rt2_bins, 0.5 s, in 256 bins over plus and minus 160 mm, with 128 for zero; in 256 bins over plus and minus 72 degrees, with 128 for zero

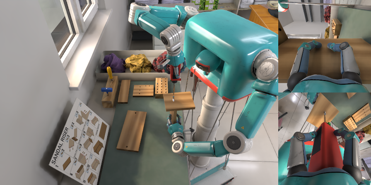R 282 -1 471, -25 -8 -97, -50 -85 20, 36, tips 0 -33 122, 38 0 122, 0 16 122, -11 0 123. L 290 -9 135, -35 -94 1, -67 24 -71, 19, tips 0 19 121, 20 0 122, 0 -14 122, -13 0 122. Base. Camera 755 663 1090, -27 -68 -68, -90 43 -7

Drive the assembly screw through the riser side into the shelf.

0 127 127 113 128 128 128 212 128 128 128 128 128 128 128 128 128 128 128 128 128 128 128 128 128 128 246 128 128 128 128 128 128 128 128 128 128 128 128 128 128 128
